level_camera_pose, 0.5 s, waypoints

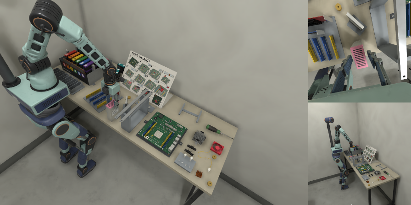R -182 864 764, 0 100 -1, 81 0 -58, 57. Base. Camera 1009, 8 73 68, 99 -11 0
R455716441500600499581500442057 B500500500

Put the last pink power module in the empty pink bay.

R455716441500600499581499442029
